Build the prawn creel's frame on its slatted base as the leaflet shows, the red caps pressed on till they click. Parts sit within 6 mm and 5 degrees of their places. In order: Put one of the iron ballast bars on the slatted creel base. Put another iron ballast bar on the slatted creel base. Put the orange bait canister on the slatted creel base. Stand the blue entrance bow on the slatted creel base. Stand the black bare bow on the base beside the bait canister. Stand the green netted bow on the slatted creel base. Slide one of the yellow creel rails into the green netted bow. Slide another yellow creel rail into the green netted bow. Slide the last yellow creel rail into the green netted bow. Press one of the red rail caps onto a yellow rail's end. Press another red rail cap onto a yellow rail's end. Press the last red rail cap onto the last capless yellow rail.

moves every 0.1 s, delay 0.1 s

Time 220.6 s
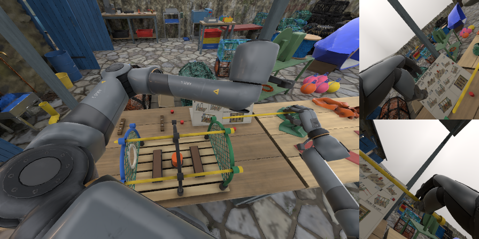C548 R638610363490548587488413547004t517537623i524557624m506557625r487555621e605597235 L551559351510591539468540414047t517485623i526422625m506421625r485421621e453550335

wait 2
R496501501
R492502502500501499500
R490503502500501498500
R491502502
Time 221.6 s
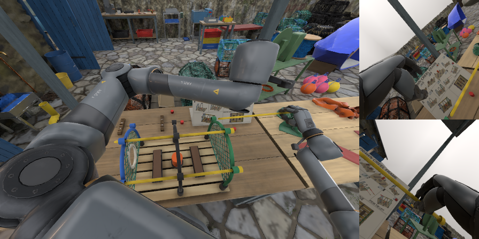C548 R634611364493549587487413548004t517537623i524557624m506557625r487555621e604599234 L551559351510591539468540414047t517485623i526422625m506421625r485421621e453550335

hold
hold
Rm500496499r500495498
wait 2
R498500500
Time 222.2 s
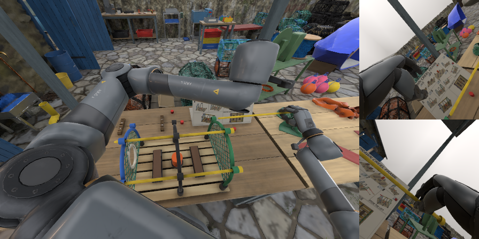C548 R634611364493549587487413548004t517537623i524557624m506557625r487555621e603599234 L551559351510591539468540414047t517485623i526422625m506421625r485421621e453550335

R496500499
R495500499
R494500499
R493499499
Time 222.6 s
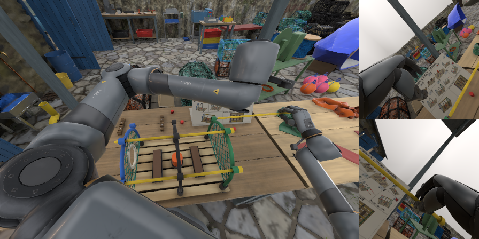C548 R633611363493549587487413548004t517537623i524557624m506557625r487555621e603600233 L551559351510591539468540414047t517485623i526422625m506421625r485421621e453550335

R494499499
R494500499
R494500499
R494499499
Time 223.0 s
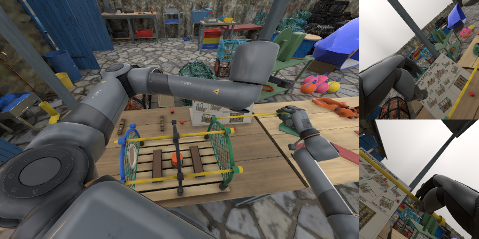C548 R630611363493549587487413548004t517537623i524558624m506557625r487555621e602602231 L551559351510591539468540414047t517485623i526422625m506421625r485421621e453550335

R494499499
R495500499
R496500500
hold
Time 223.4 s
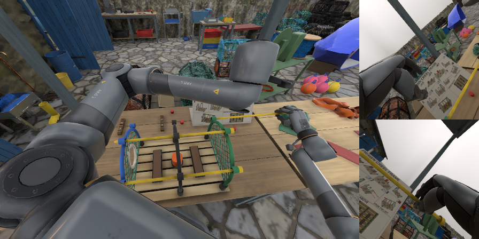C548 R627611363493549587487413548004t517537623i524558624m506557625r487555621e602602230 L551559351510591539468540414047t517485623i526422625m506421625r485421621e453550335

hold
hold
R493499498
R484499497
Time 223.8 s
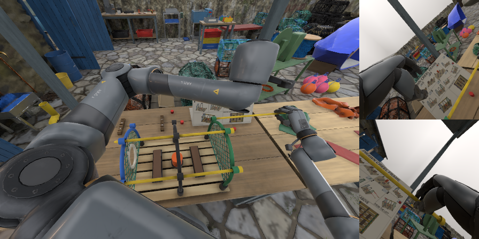C548 R626611363493549587487413548004t517537623i524558624m506557625r487555621e601603229 L551559351510591539468540414047t517485623i526422625m506421625r485421621e453550335

R473499497
R463499496
R457499495
R456499494
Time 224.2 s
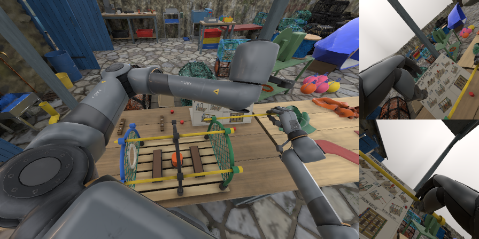C548 R614611361493549587487413548004t517537623i524558624m506557625r487555621e598607225 L551559351510591539468540414047t517485623i526422625m506421625r485421621e453550335

R457499494
R457499494
R457500495
R460500495
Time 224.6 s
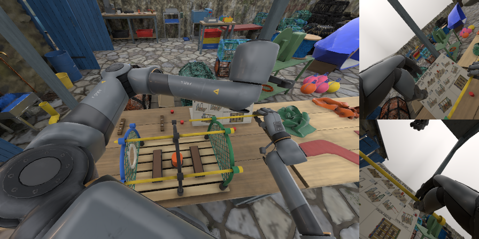C548 R594611359493549587487413548004t517537623i524558624m506557625r487555621e591614220 L551559351510591539468540414047t517485623i526422625m506421625r485421621e453550335

R470499496
R481499498
R491500499
hold
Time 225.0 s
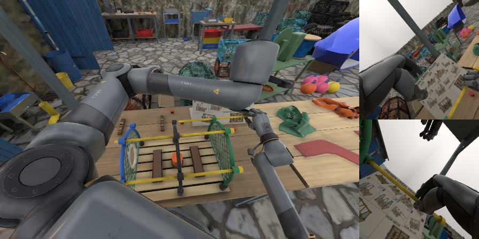C548 R583611357493549587487413548004t517537623i524558624m506557625r487555621e584618217 L551559351510591539469540414047t517485623i526422625m506421625r485421621e453550335

hold
hold
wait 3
R499500500
R497501501500499500500
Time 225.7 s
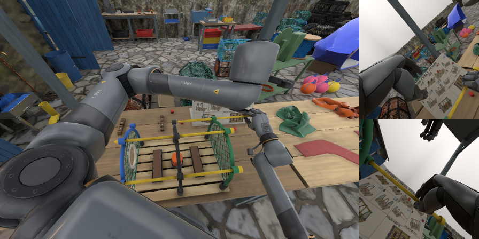C548 R583611357493549587487413548004t517537623i524558624m506557625r487555621e583618217 L551559351510591539468540414047t517485623i526422625m506421625r485421621e453550335

R495501501
R494500500
R494500499
R494499499
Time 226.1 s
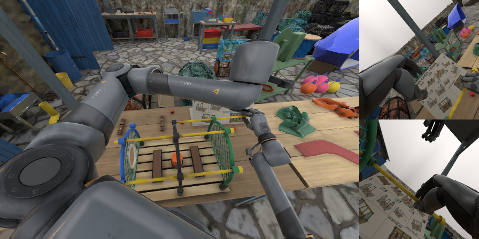C548 R581611357492549587486413548004t517537623i524558624m506557625r487555621e583618217 L551559351510591539469540414047t517485623i526422625m506421625r485421621e453550335

R494499499
R494500499
R494500499500500500500
R494500499
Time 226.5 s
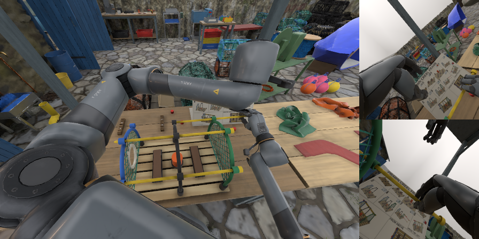C548 R578611357492549587486413547004t517537623i524558624m506557625r487555621e581619217 L551559351510591539469540414047t517485623i526422625m506421625r485421621e453550335

R495500499
R495499499
R494499499
R494500499
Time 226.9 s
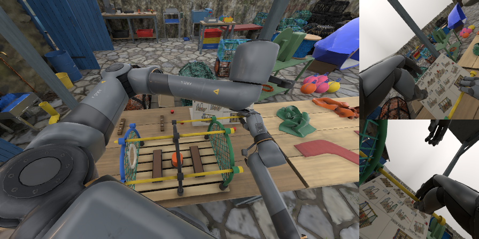C548 R575611357492549587486413547004t517537623i524558624m506557625r487555621e580620217 L551559351510591539469540414047t517485623i526422625m506421625r485421621e453550335

R496500499
R497500499
hold
hold
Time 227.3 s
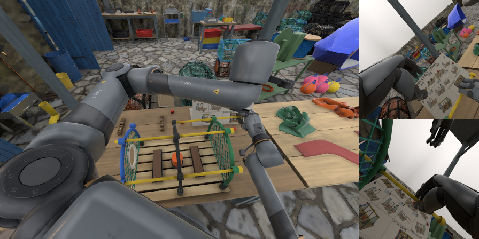C548 R574611356492549587486413547004t517537623i524558624m506557625r487555621e579620217 L551559351510591539468540414047t517485623i526422625m506421625r485421621e453550335

R500499500t502517494i499492497m500496498
R500499499t501508498i500496499m500498499r500498499
Rt500499500i500501500m500501500r500501500
R500499499
Rt500499500i500502500m500502500r500502500
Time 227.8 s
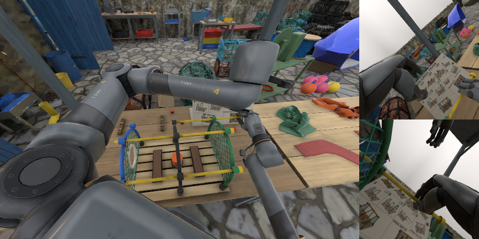C548 R574611356492549587486413547007t517534624i525559625m506558625r487556621e579620216 L551559351510591539469540414047t517485623i526422625m506421625r485421621e453550335

R501499499t500499500i500502500m500503500r500503500
R505497496t500497500i500504500m500504500r500504500
R511495491t500490499i501509500m500509500r499510500
R524496488500498502500t500485499i501514500m500513499r499511500
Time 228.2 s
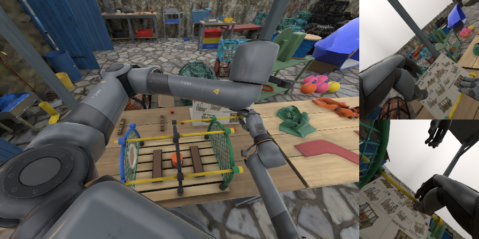C548 R576610354492549587486413547016t517530624i525564625m506563625r486562621e581619214 L551559351510591539469540414047t517485623i526422625m506421625r485421621e453550335

R536499489500496504500t500484500i501516500m500516500r499516500
R546505494499494506500i501510500m500511500r499513500
R553510499498493508500t500495500
R554512502498492510500
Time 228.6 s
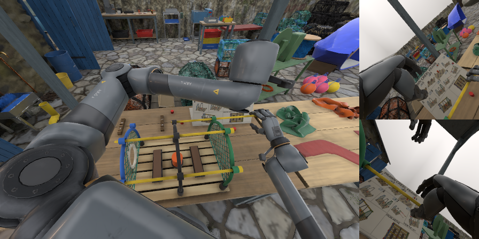C548 R595612352481549585490413548046t516515624i526578625m506578625r485578621e596610213 L551559351510591539468540414047t517485623i526422625m506421625r485421621e453550335

R549513504499492509500e523479520
R528513511499493506500
R504513517499494504500
R486508512499496503500
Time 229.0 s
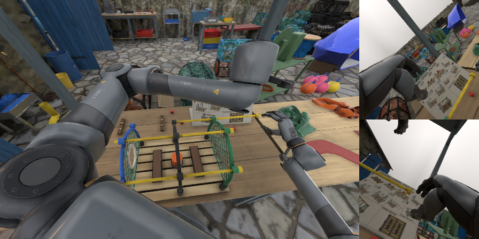C548 R608617355467547582493412548047t516515623i526579625m506579625r485579621e602604221 L550559351510591539468540414047t517485623i526422625m506421625r485421621e452550335

R475503503499496502500
R466500497500494503500
R460500496500492505500
R457501496499491505500
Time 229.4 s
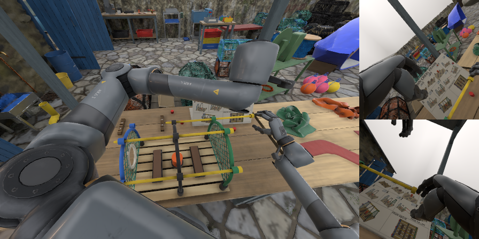C548 R593618356457545578494412548047t516515623i526579625m506579625r485579621e600606224 L551559351510591539468540414047t517485623i526422625m506421625r485421621e453550335

R456501497499491505500
R455501497499490505500
R457500496500490505500
R461499496500492505500
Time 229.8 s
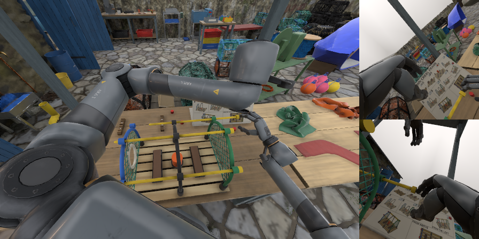C548 R576618354444543571494413548047t516515623i526579625m506579625r485579621e599607224 L551559351510591539469540414047t517485623i526422625m506421625r485421621e453550335

R465500497499493504500
R471500498500495503500
R475500498500496502500
R477501498500497501500
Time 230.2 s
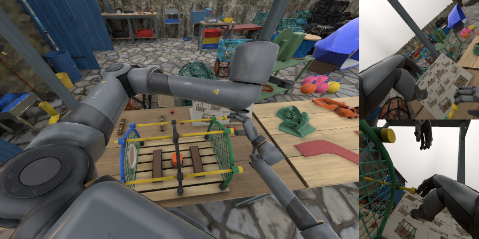C548 R561618353436540565494412548047t516515623i526579625m506579625r485579621e596609225 L551559351510591539469540414047t517485623i526422625m506421625r485421621e453550335

R479500498500497501500
R482500498500497502500
R485499499
R491500499500499501500
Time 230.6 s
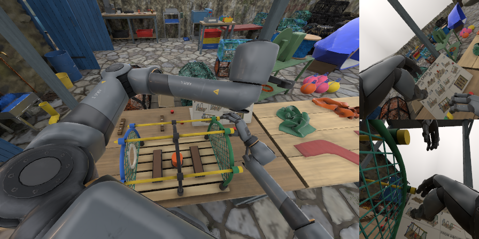C548 R552618352432539562494412548047t516515623i526579625m506579625r485579621e593611226 L551559351510591539468540414047t517485623i526422625m506421625r485421621e453550335

R498500499
R503499500
R507499501
R512498501
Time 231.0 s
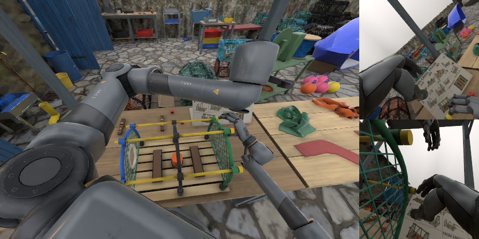C548 R552618352431538562494412548047t516515623i526579625m506579625r485579621e593611226 L551559351510591539468540414047t517485623i526422625m506421625r485421621e453550335

R516497502
R514498502
R509499501
R505499500
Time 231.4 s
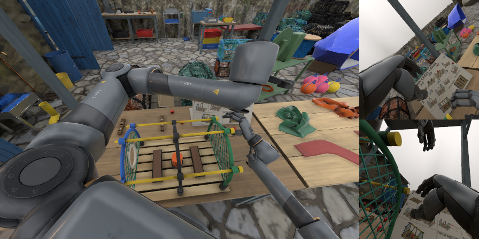C548 R558617352431538562494412548047t516515623i526579625m506579625r485579621e596609227 L551559351510591539468540414047t517485623i526422625m506421625r485421621e452550335

hold
hold
hold
R500498500 L500498500
R500492500e500492500 L500492500e500494500
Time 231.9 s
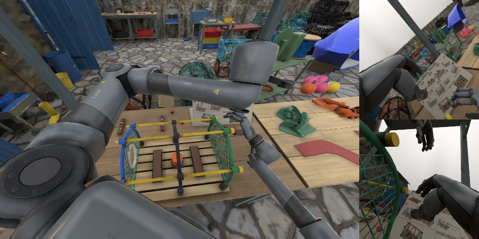C548 R559617352431538562494412548047t516515623i526579625m506579625r485579621e596609227 L551559351510591539468540414047t517485623i526422625m506421625r485421621e453550335

R500484500e499483500 L500483500e500485500
R499477500e500478500 L499477499e500478500
R499473499e502478499 L499473499e500476500
R500476499e501479500 L500476500e500479500
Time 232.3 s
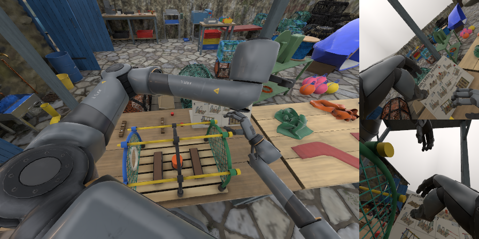C548 R558616353431538562494412548047t516515623i526579625m506579625r485579621e596610227 L550558351510591539468540414047t517485623i526422625m506421625r485421621e453551335

R500479500e500479500 L500479500e500480500
R500480500e500479501 L500481500e500480500
R500480500e499480501 L500481500e500480500
R499484500e498481501 L500485500e499481500
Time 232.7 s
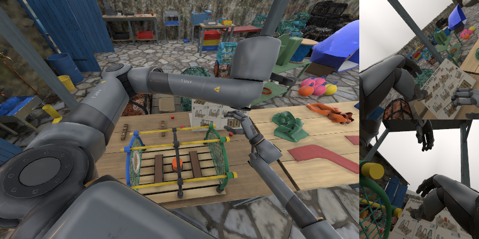C548 R559616352431538562494412548047t516515623i526579625m506579625r485579621e596608226 L550558351510591539468540414047t517485623i526422625m506421625r485421621e453550335

R499492500e498488501 L500492500e499489500
Re499496501
hold
hold
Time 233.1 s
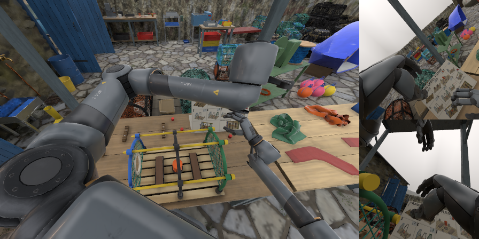C548 R558618353431538562494412548047t516515623i526579625m506579625r485579621e596609227 L551559351510591539469540414047t517485623i526422625m506421625r485421621e453551335

hold
B500500499
B500500492
B500500476
R502500499 L501500499 B500500457
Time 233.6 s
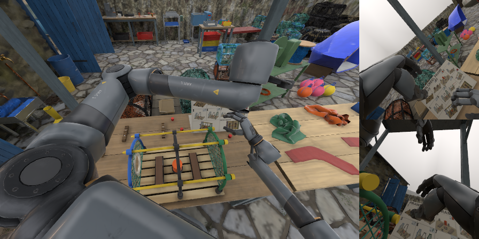C548 R558617353431538562494412548047t516515623i526579625m506579625r485579621e596609227 L551559351510591539469540414047t517485623i526422625m506421625r485421621e453550335

L503500498 B500500444
R504500498500500500500 B500500440
B500500444
B500500455
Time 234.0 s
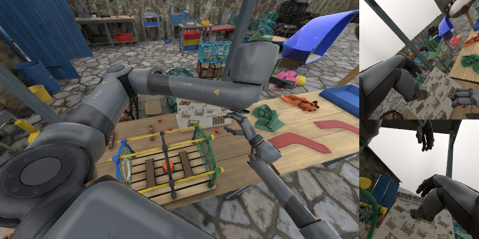C548 R559618352432538562494412548047t516515623i526579625m506579625r485579621e596608224 L551559351510591539468540414047t517485623i526422625m506421625r485421621e455550336

B500500472
R496499501
R496500502 L497500502
hold
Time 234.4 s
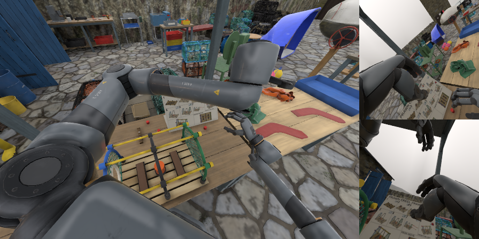C548 R559617352431538562494412548047t516515623i526579625m506579625r485579621e596608227 L551559351510591539468540414047t517485623i526422625m506421625r485421621e453550335

R500500500
hold
hold
hold
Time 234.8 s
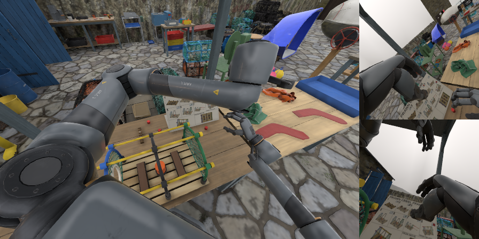C548 R559617352432539562494412548047t516515623i526579625m506579625r485579621e596608227 L551559351510591539469540414047t517485623i526422625m506421625r485421621e453551335

hold
L494504504499502501500t500501500i500499500m500499500
L489509507497504502500t500503500i500497500m500497500r500497500
L480517513495507503500
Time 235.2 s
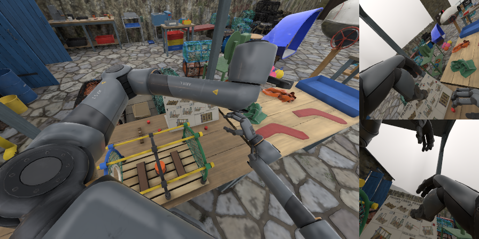C548 R559617352432539562494412548047t516515623i526579625m506579625r485579621e596609227 L550560352510592539467540414047t517485623i526422625m506421625r485421621e451551335

L472525517492511504500
L467533519490512506500
L466537518489511507500e454507488
L466538517489511506500e458503486
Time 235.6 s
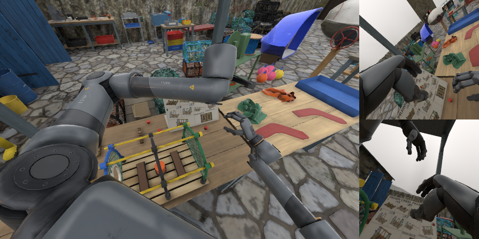C548 R559617352432539562494412548047t516515623i526579625m506579625r485579621e596609227 L539571358508596527453527416052t517488623i527419625m506419625r484418621e435555333

L467537515490510506500e462502485
L465537514491509506500e466502484
L464536514492508505500e468500483
L462536514493507503500e470498482
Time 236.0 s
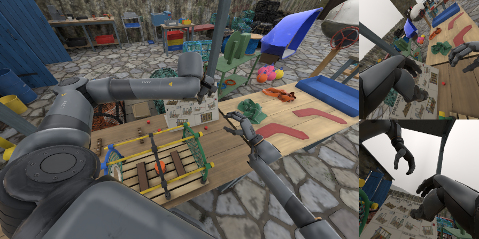C548 R559617352432539562494412548047t516515623i526579625m506579625r485579621e596608227 L523587364502599511438510422053t517488623i527419625m506419625r484418621e418557326

L462534514494507503500e474495483
R499500500 L460534514496507503500
L460534514497506502500
L461533514497506501500
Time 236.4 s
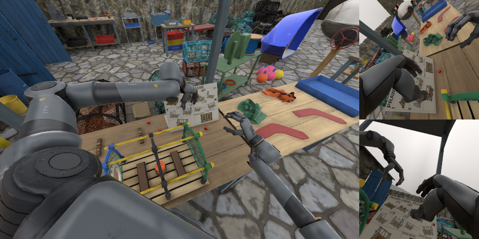C548 R558618353432539562494412548047t516515623i526579625m506579625r485579621e596609227 L504605371498600501429499430053t517488623i527419625m506419625r484418621e403555316

R501500500 L461533514498506501500
L461534514499506501500
L462534514499506500500
L462534514499506500500
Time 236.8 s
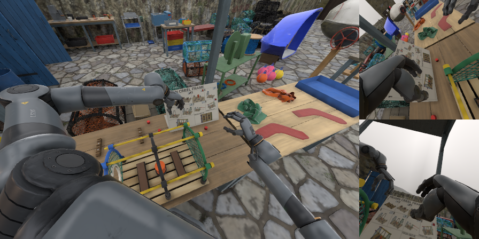C548 R559618353432539562494412548047t516515623i526579625m506579625r485579621e596609227 L487620377497600499422497437053t517488623i527419625m506419625r484418621e398553311

L463536514500505500500
L465538513501505499500
L466540512501505499500
L469542512501504499500
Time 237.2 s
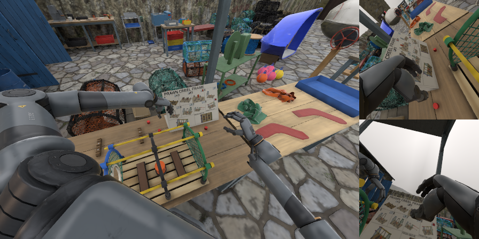C548 R559618353432539562494412548047t516515623i526579625m506579625r485579621e596609227 L473634383498600499418497443053t517488623i527419625m506419625r484418621e396555309

L473544511501504499500
L479548508e509523506
L485548506501502500500
L492544503
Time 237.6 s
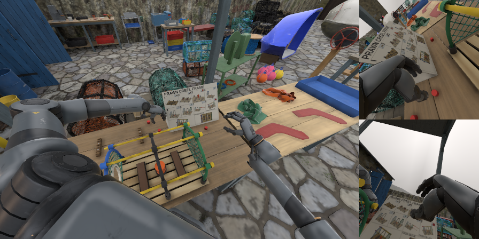C548 R559618353432539562494412548047t516515623i526579625m506579625r485579621e596609227 L460656388499600499415499448053t517488623i527419625m506419625r484418621e400567310

L496539500
L499528500
L500518500
L500508500
